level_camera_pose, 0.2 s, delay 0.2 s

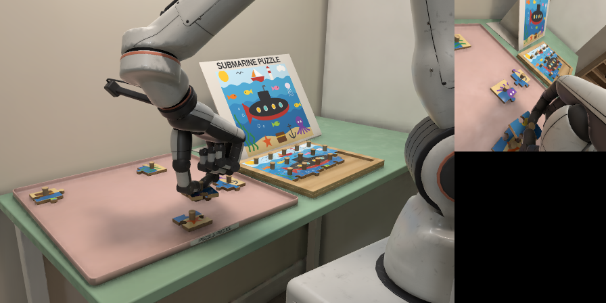R -50 311 741, -1 100 -1, 60 1 80, 0, tips 25 51 154, 26 80 156, 9 63 89, -14 59 80, -31 59 73. Base. Camera 374, 0 30 95, 100 1 0
R487578435499600499560501580000t500500500i500500500m500500500r500500500l500500500 B500500500

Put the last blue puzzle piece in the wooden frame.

R507578455500600501555499583000t501505499i501495498r500502499l501499500
